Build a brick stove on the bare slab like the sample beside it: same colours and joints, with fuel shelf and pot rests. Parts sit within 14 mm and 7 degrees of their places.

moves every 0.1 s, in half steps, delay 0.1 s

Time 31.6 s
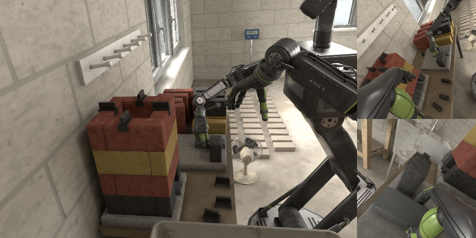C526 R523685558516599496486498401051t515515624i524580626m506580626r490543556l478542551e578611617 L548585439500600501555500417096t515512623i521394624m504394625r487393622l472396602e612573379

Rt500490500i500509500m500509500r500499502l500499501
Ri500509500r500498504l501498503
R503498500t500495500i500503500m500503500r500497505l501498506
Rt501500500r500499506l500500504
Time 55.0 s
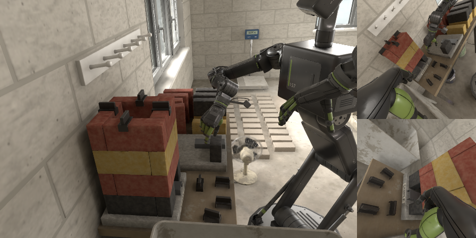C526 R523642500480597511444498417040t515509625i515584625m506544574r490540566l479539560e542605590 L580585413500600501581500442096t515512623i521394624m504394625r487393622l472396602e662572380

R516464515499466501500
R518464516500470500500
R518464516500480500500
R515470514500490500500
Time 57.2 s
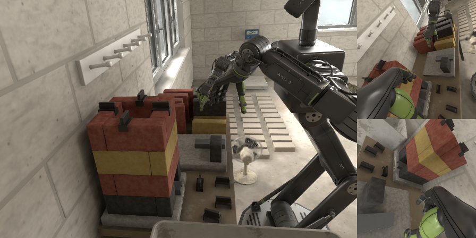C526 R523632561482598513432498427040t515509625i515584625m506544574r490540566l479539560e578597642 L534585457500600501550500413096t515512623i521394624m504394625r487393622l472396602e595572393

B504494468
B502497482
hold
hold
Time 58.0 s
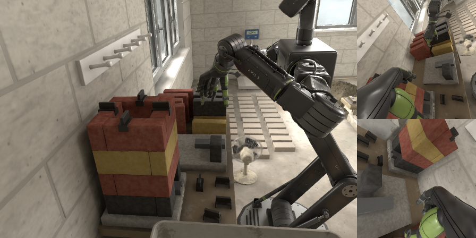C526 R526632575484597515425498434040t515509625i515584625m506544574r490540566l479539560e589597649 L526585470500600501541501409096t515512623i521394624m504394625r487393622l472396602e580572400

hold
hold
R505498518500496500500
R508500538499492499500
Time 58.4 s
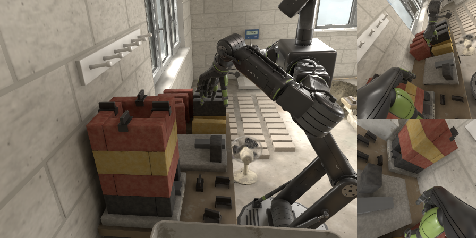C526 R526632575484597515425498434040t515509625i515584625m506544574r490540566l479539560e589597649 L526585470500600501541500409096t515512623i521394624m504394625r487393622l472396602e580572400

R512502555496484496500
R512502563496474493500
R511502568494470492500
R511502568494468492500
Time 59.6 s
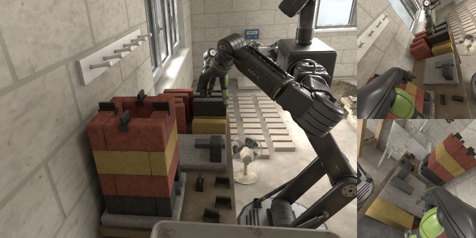C526 R533635614497600500475499403040t515509625i515584625m506544574r490540566l479539560e608590659 L526585470500600501541500409096t515512623i521394624m504394625r487393622l472396602e580572401

R510520553
R507520531501496499500
R503512514
hold
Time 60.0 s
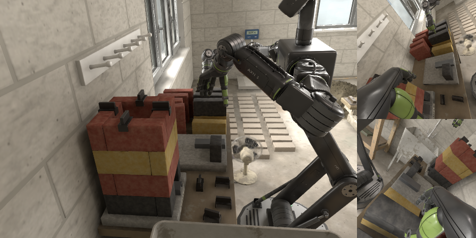C526 R535639626500600499484499401040t515509625i515584625m506544574r490540566l479539560e609591659 L526585470500600501541500409096t515512623i521394624m504394625r487393622l472396602e580572400

hold
hold
hold
hold
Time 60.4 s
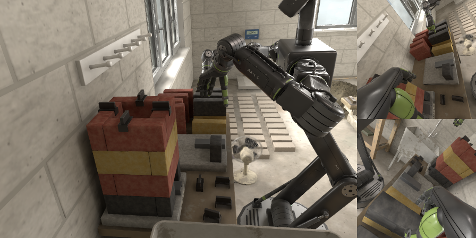C526 R535640626500600499484499401040t515509625i515584625m506544574r490540566l479539560e609591658 L526585470500600501541500409096t515512623i521394624m504394625r487393622l472396602e580572400

hold
R501498499
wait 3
R501512499e500498500
R501528499e499504499
R501540499e497510497
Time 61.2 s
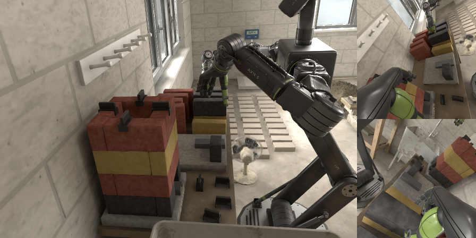C526 R535642626500600500484500401040t515509625i515584625m506544574r490540566l479539560e608591658 L526585470500600501541500409096t515512623i521394624m504394625r487393622l472396602e580572401

R501546499
R500540500
R500530500
R501516499
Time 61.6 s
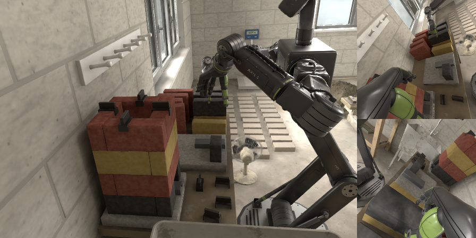C526 R534651626500600499484500401040t515509625i515584625m506544574r490540566l479539560e608594658 L526585470500600501541500409096t515512623i521394624m504394625r487393622l472396602e580572400

R503504500
hold
hold
Rt500504500i500495500
hold
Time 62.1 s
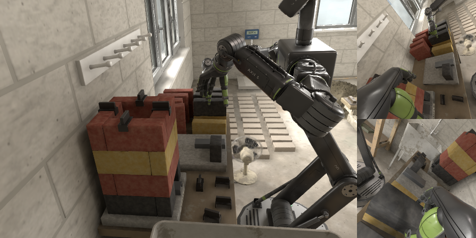C526 R535653626500600500484500401040t515509625i515584625m506544574r490540566l479539560e608594657 L526585470500600501541500409096t515512623i521394624m504394625r487393622l472396602e580572400

Rt500504500i500495500
Rt500504500i499500500
hold
Rt500499500
Rt500509499i501488499m500500499r500500499l500500499
Rt501520496i502477496m500500497r500500497l500500497
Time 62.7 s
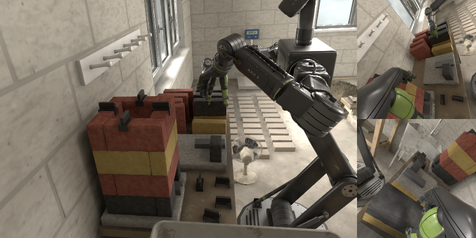C526 R535653626500600500484500401035t515513625i514582626m506544574r490540566l479539560e608594657 L526585470500600501541500409096t515512623i521394624m504394625r487393622l472396602e580572400

Rt502530493i504469492
R503494500i504470493m500500497r500500497
R503492500t502531493i504468492m500500497r500500497l501501498
R503488500m500500497l501501498
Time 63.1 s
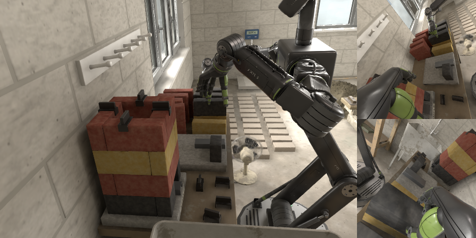C526 R535653626500600500484500401031t515515624i515579625m506544571r490540563l479539557e608594657 L526585470500600501541500409096t515512623i521394624m504394625r487393622l472396602e580572400

R503484500m500500497r500500497l501501498
R501478501m500500497r500500497l500500498
R501472501
R500462500500500503500m500500497r500501497l500500498
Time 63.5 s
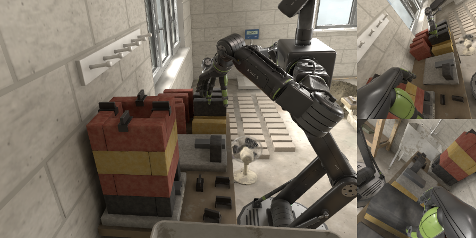C526 R535652626501600500484500401031t515516625i515579626m506544567r491540559l479540554e608594658 L526585470500600501541500409096t515512623i521394624m504394625r487393622l472396602e580572400

R500454497
R501454496m500500497l500501498
R506456497t502526492i503476492m500501498r499501499
R503484500t501513496i501489497r499501499
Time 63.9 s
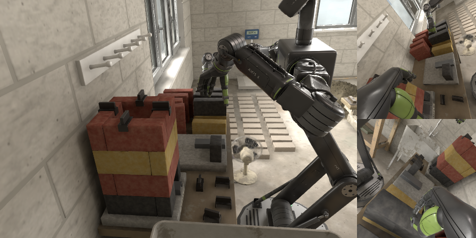C526 R535644626499600500484500401000t516541619i518552619m506544564r491541557l479541552e609592658 L527585470500600501541500409096t515512623i521394624m504394625r487393622l472396602e580572400

Rt499489505i497512506m500500511r500499509l500498508
Rt499491505i498510506m500499511
Rt499494503i498507504r500499508
Rt500502501i500499501
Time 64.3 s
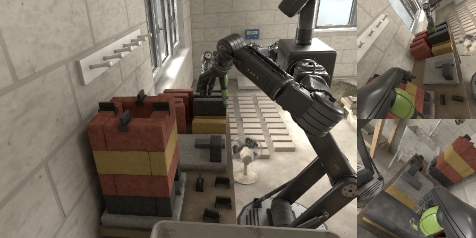C526 R534643626500600500484500401003t515534624i516561625m506543573r490540565l478539559e608591658 L526585470500600501541500409096t515512623i521394624m504394625r487393622l472396602e580572401

Rt500494500i499506500
Rt500481500i499519500
R500498500t500471500i499528500
hold
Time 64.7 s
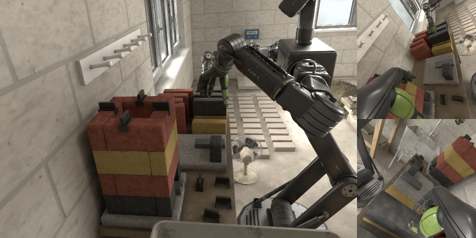C526 R535643626500600500484500401019t515523625i515571626m506544574r490540566l478539560e609591658 L526585470500600501541500409096t515512623i521394624m504394625r487393622l472396602e580572400

hold
Rt500496500
hold
hold
hold
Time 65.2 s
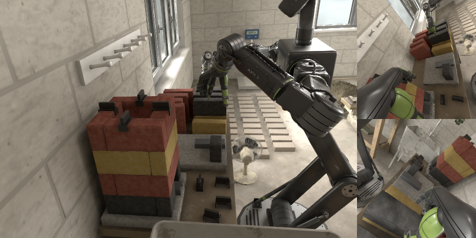C526 R534643626500600500484500401045t515506625i515588626m506544574r490540566l478539560e608592658 L526585470500600501541500409096t515512623i521394624m504394625r487393622l472396602e580572400

R503498500
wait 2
R503488500
R506478500
hold
R503494500
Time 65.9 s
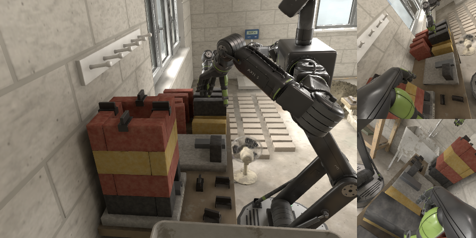C526 R535640626500600500484500401045t515506625i515588626m506544574r490540566l478539560e609591659 L526585470500600501541500409096t515512623i521394624m504394625r487393622l472396602e580572400

hold
hold
R500510500500498500500
R500526500
R500540500
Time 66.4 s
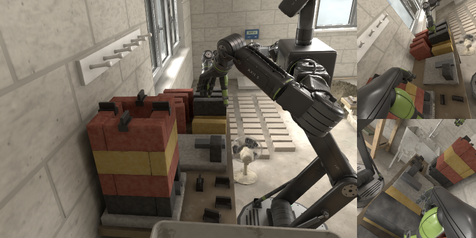C526 R535642626500600500485500401045t515506625i515588626m506544574r490540566l478539560e609591658 L526585470500600501541500409096t515512623i521394624m504394625r487393622l472396602e580572400

R501546501
R501540501
R500530500
R500514500
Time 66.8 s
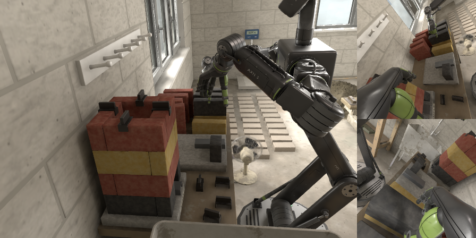C526 R535651626500600500485500401045t515506625i515588626m506544574r490540566l478539560e608594658 L526585470500600501541500409096t515512623i521394624m504394625r487393622l472396602e580572400

hold
R503498500
hold
Rt500505500i501496500
hold
Ri500496500
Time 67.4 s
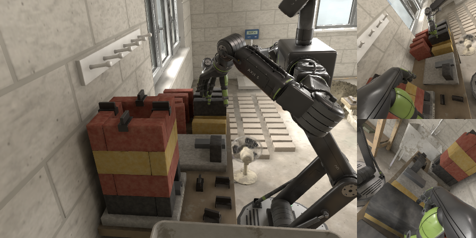C526 R535653626500600500485500401044t515507625i515587626m506544574r490540566l478539560e608595657 L526585470500600501541500409096t515512623i521394624m504394625r487393622l472396602e580572400

Rt500504500i500495500
hold
Rt500503500i500495500
Rt500503500i500495500
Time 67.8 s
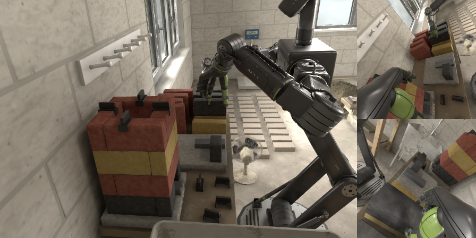C526 R534653626500600500485500401035t515512625i515581626m506544574r490540566l478539560e608595657 L526585470500600501541500409096t515512623i521394624m504394625r487393622l472396602e580572400

Rt500499500i500499500
Rt501511499i501489499m500500499r500500499l501500499
Rt501523496i502478496m500500497r500500497l501500497
Rt502530493i503470492
Rm500500497r500500497
R501496499t502531493i504468492m500500497r500500497l501500497
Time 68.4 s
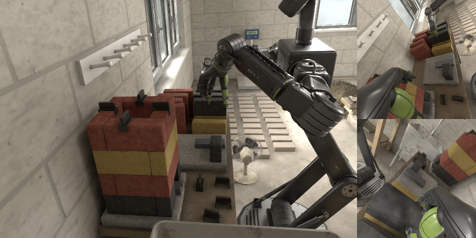C526 R535653626500600500485500401031t515514624i515578625m506544571r490540563l479539557e608595657 L526585470500600501541500409096t515512623i521394624m504394625r487393622l472396602e580572400

R501494499m500500497
R501492499m500500497r500500497
R503490500t502532492i503469491m500500497r500500497l500500498
R503490500
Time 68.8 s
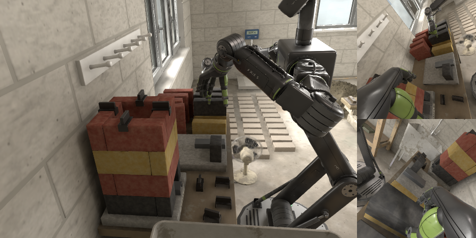C526 R534653626500600500485500401032t515514624i516577626m506544568r490540560l479539554e608595657 L526585470500600501541500409096t515512623i521394624m504394625r487393622l472396602e580572400

R503488500m500500497r500501498l500501498
R503486500
R503482500
R501480499m500501498r499501499l500501499
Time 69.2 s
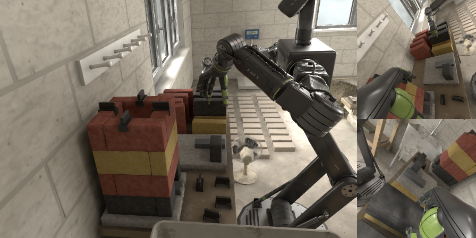C526 R534652626500600500485500401031t515514624i515578626m506544565r491540558l479540552e608595657 L526585470500600501541500409096t515512623i521394624m504394625r487393622l472396602e580572400

R501476499
R500474497
R500470497r500501499l500501499
R501470496
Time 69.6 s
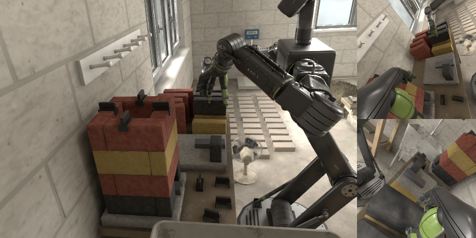C526 R535651627500600500485500401032t515514625i516577626m506545563r490541557l479541551e608594658 L526585471500600500541500409096t515512623i521394624m504394625r487393622l472396602e580572400

R501468496
R504468496501500499500r500502499
R506480500t502518494i502486495
R503482503t501512497i501490498
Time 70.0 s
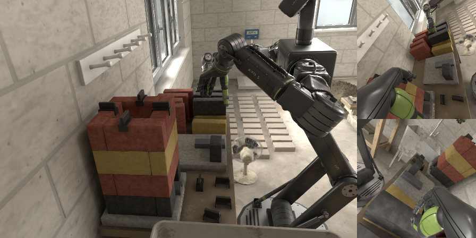C526 R534644626500600500485500401000t516540619i518551619m506545563r490543556l478542551e608593658 L527585470500600501541501409096t515512623i521394624m504394625r487393622l472396602e580572400

R501488501t499490506i497512507m500499512r500497510l501497509
Rt499491505i497510506
R503500500t499495504i498506504
R503498500t500491501i499509501m500500502r500500502l500500502
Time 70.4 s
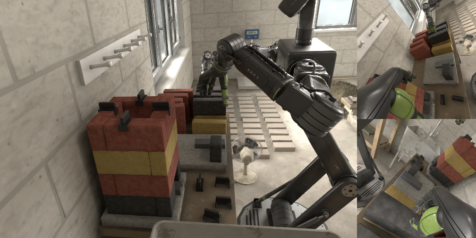C526 R534643626500600500485500401003t515534624i516560626m506543573r490540565l479539558e608592658 L526585470500600501541500409096t515512623i521394624m504394625r487393622l472396602e580572401

Rt500481500i499519500r500500501
Rt500473500i499524500
Ri500521500
Ri500511499
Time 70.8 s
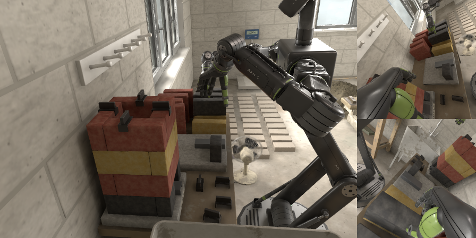C526 R534643626500600500485500401033t515513625i515580626m506543574r490540566l479539559e608592658 L526585470500600501541500409096t515512623i521394624m504394625r487393622l472396602e580572400

Rm500500501
hold
hold
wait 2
R504488501
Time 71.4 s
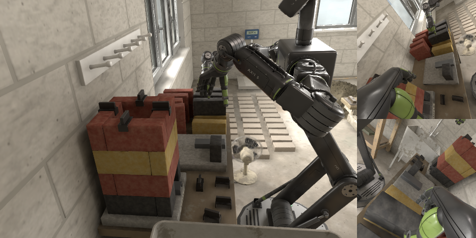C526 R534643626500600500485500401044t515506625i515587625m506543575r490540566l479539559e608592658 L526585470500600501541500409096t515512623i521394624m504394625r487393622l472396602e580572400

R507482504
R507486504
R504494501500502500500
hold
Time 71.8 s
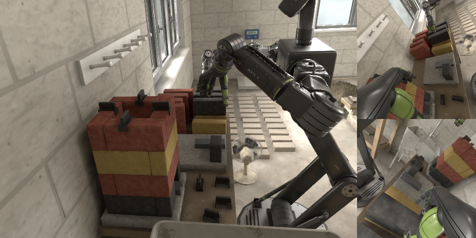C526 R535640627500600500485500401044t515506625i515587625m506543575r490540566l479539559e609591658 L526585470500600501541500409096t515512623i521394624m504394625r487393622l472396602e580572400

hold
R499512499499498501500
R499528499
R497540500500498500500
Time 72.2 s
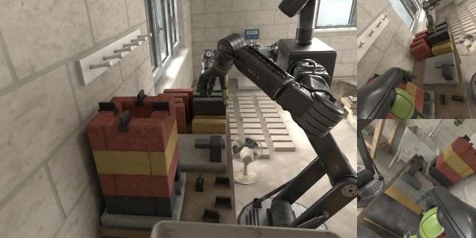C526 R535640627500600500484500401044t515506625i515587625m506543575r490540566l479539559e609592658 L526585470500600501541500409096t515512623i521394624m504394625r487393622l472396602e580572400

R497546500
R499540499
R500528500
R501516499
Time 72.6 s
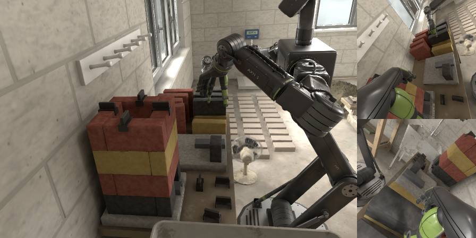C526 R534651627500600500486500401044t515506625i515587625m506543575r490540566l479539559e607595657 L526585470500600501541500409096t515512623i521394624m504394625r487393622l472396602e580572400

hold
R503498500
hold
Rt500503500i500494500
hold
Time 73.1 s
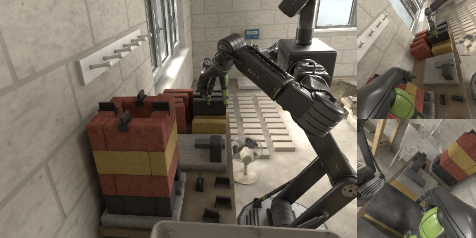C526 R534653627500600500486500401044t515506625i515587625m506543575r490540566l479539559e607596657 L526585470500600501541500409096t515512623i521394624m504394625r487393622l472396602e580572400

Rt500503500i500494500
Rt500503500i500495500
Rt500503500i500495500
Rt500503500i500495500
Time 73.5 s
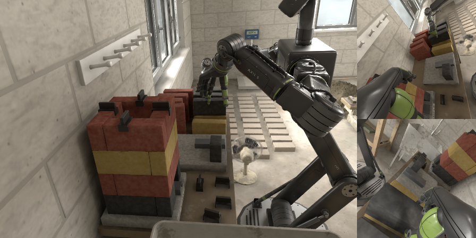C526 R534653627500600500486500401038t515509625i515580625m506543575r490540566l479539559e607596657 L526585470500600501541500409096t515512623i521394624m504394625r487393622l472396602e580572400

Rt500503500i500501500
Rt500504500i500501500
Rt500499500i500499500
Rt501510499i501488499m500500498r500500499l500501499
Rt501521497i502476496m500500497r500500497l500500498
Rt502530493i503469492m500500497l501500497
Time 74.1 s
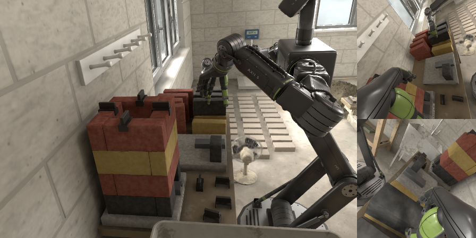C526 R534653627500600500486500401034t515512625i515579625m506543574r490540566l479539559e607596657 L526585470500600501541500409096t515512623i521394624m504394625r487393622l472396602e580572400

Rm500500497r500500497l501501497
R501496501t502531493i504468492m500500497r500500497l501501497
Rm500500497r500500497
R500494500i505468491m500500497r500500497l500500498
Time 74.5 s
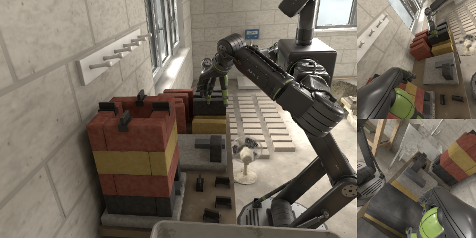C526 R534653627500600500486500401031t515514624i514578625m506543570r490540562l479540556e607596657 L526585470500600501541500409096t515512623i521394624m504394625r487393622l472396602e580572400

R501492501m500500497r500500497l500500498
R503490500
R503488500m500500497r500501498l500501498
hold
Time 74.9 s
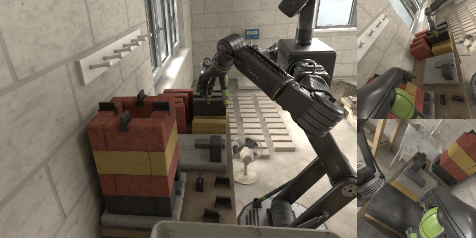C526 R534653627500600500486500401031t515514624i514578625m506543567r490540559l479540553e607596657 L526585470500600501541500409096t515512623i521394624m504394625r487393622l472396602e580572400

R503486500
R501482499m500501498r499501499l500501499
R501480499
R501478499
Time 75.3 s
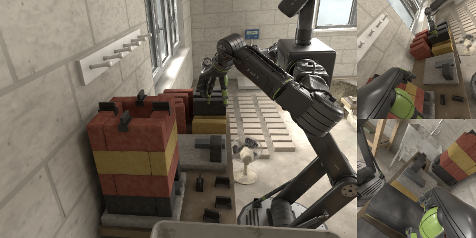C526 R534652627500600500486500401032t515514625i515577625m506544564r490541557l479541552e608596657 L526585471500600500541500409096t515512623i521394624m504394625r487393622l472396602e580572400

R501474499m500501499r500501499
R500470497
R501472496
R503460497
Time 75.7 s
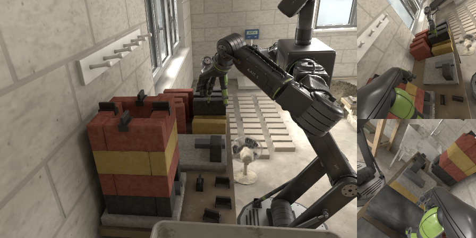C526 R534650627500600500486500401032t515514625i515577626m506545563r490542556l478542551e608595657 L526585471500600500541500409096t515512623i521394624m504394625r487393622l472396602e580572400

R503456497
Rt502522493i503482494r500501499
R501492499t501513496i501490498
R501492501t499491505i497513507m500499512r500498510l501497509
